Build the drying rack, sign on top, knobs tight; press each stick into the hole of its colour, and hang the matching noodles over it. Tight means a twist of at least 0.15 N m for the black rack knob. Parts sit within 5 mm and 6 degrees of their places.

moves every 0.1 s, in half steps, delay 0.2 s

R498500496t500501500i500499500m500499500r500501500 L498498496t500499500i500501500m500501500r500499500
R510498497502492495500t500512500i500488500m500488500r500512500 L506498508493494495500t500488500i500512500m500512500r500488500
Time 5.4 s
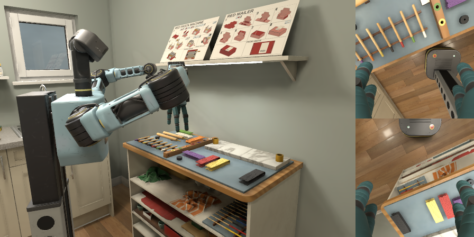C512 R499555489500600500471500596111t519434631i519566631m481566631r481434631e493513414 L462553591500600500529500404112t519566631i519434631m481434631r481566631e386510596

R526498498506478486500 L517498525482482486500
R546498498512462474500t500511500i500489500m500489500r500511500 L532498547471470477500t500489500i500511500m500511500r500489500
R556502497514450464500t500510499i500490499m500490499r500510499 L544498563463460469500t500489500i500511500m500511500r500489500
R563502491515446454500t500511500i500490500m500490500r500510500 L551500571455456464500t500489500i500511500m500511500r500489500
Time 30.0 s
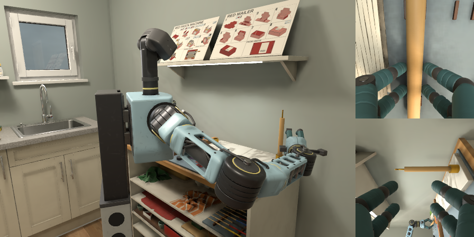C512 R610570471532500595500600500045t519469631i519531631m481531631r481469631e533561371 L486615673500600500425500434019t519517631i519482631m481481631r481517631e453545606

Lt500490495i500520492m500518492r500481492
L499496498t500485494i500525489m500524489r500475489
L499482498
L502464495499498498500
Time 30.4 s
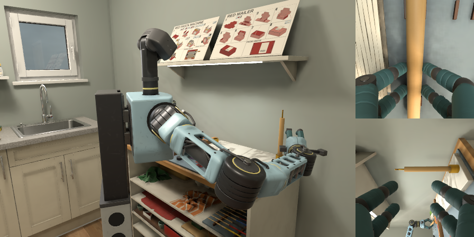C512 R610570471532500595500600500045t519469631i519531631m481531631r481469631e533561371 L486615673500600500425500434016t519516630i519483631m481483631r481515631e453545606

L512448488501494493500
L525440479502488486500
L549440463505480473500e454432487
L572444447506472459500e443422479
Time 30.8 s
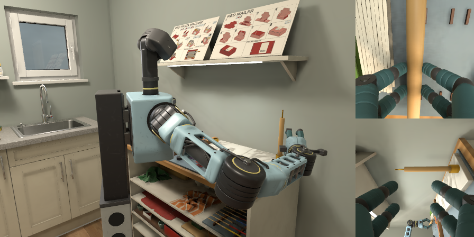C512 R610570471532500595500600500045t519469631i519531631m481531631r481469631e533561371 L488608672504600501427503432016t519516630i519484631m481483631r481515631e450540605

L587450428505464446500e436416469
L593454416503458438500
L595458408501456435500
L595460404499458431500
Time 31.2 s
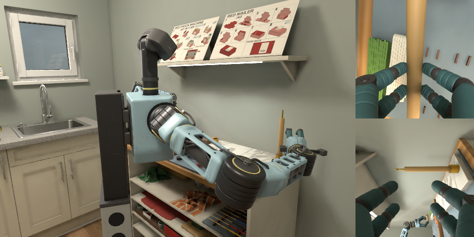C512 R610570471532500595500600500045t519469631i519531631m481531631r481469631e533561371 L503599662530595508445524420016t519516630i519484631m481483631r481515631e440525601

L593462403499460429500
L590464402499462429500
L586466402497464430500
L584468399495466431500
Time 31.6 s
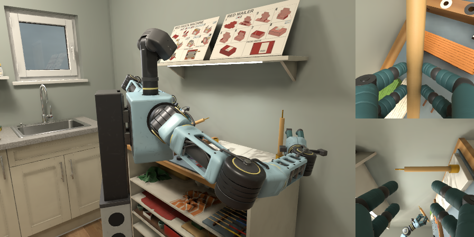C512 R610570471532500595500600500045t519469631i519531631m481531631r481469631e533561371 L520593647561576521481541411016t519516630i519484631m481483631r481515631e431517594

L582470399492466430500e539464503
L581474398491466431500
L578476401490466429500
L575478403488466430500
